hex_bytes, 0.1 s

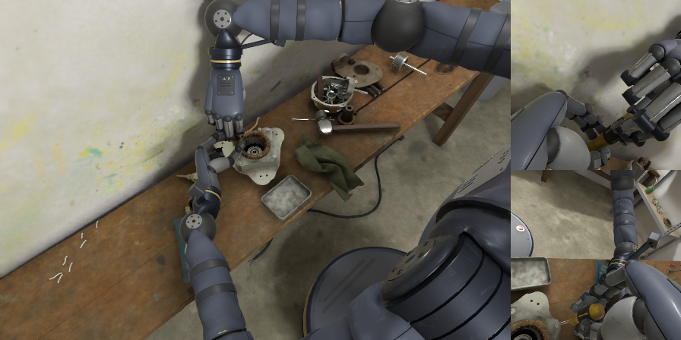R -61 590 474, -2 100 3, -3 2 -100, 16, tips 15 29 124, 24 59 125, 6 60 125, -10 40 64, -21 40 58. L -67 634 473, 71 7 70, 70 3 -71, 15, tips 15 -31 124, 24 -60 125, 6 -61 125, -10 -43 56, -22 -42 51. Base. Camera 783, -3 85 53, 100 3 0

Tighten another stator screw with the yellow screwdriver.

800800800800800800FED800800800800800800800800800800800800800800800800800800800800800CE27FF8138017FF7EF8018017EF801800800800800800800800800800
